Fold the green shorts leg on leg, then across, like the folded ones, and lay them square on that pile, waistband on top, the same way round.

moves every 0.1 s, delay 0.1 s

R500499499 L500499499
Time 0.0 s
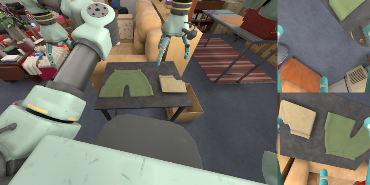C553 R535557347500600500402500519142t500418647i571541647m429541647e585508299 L412567358500600500598500480142t500582647i571459647m429459647e473524328

B502504502
B508513507
B517526514
R495500502 B524537520
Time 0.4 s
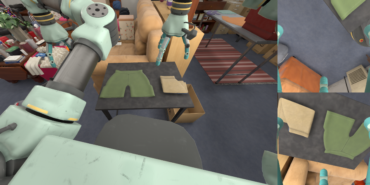C553 R531557350499600500402499518142t500418647i571541647m429541647e580508304 L408566359499600500598501482142t500582647i571459647m429459647e468524332

B529546524
B531550526
L500497497 B531551526
B528546524
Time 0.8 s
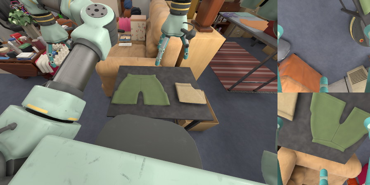C553 R523558357500600499401500517142t500418647i571541647m429541647e578508307 L400568365500600499599500483142t500582647i571459647m429459647e466524334

B523538521
B517527515
B509514508
hold
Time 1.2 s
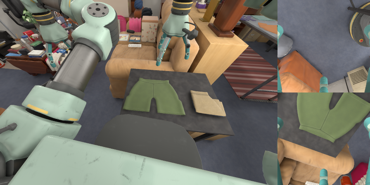C554 R534556349500600499402501518142t500418647i571541647m429541647e587507300 L411567358500600499598499481142t500582647i571459647m429459647e475522328

hold
hold
hold
R496501502
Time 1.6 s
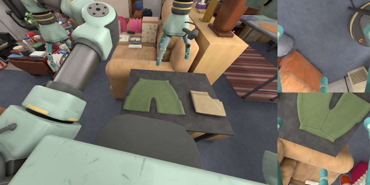C553 R537561351500600500402500519142t500418647i571541647m429541647e588512303 L415570362500600500598500481142t500582647i571459647m429459647e476527332

hold
hold
hold
hold
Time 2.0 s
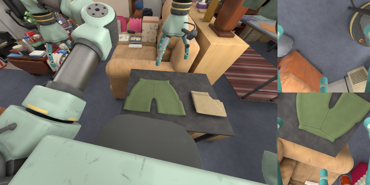C553 R538561351500600499402500519142t500418647i571541647m429541647e589512302 L415571361500600499598500481142t500582647i571459647m429459647e477527331

hold
hold
hold
hold
L499498498
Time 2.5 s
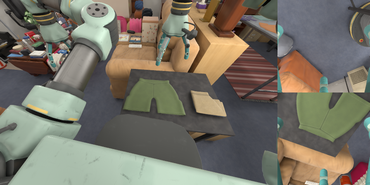C553 R538561351500600499402500519142t500418647i571541647m429541647e588512303 L415571361500600500598500481142t500582647i571459647m429459647e476527332

L498498497500501501500
L495498497499501503500
L492498496499501504500
L490497496498502505500
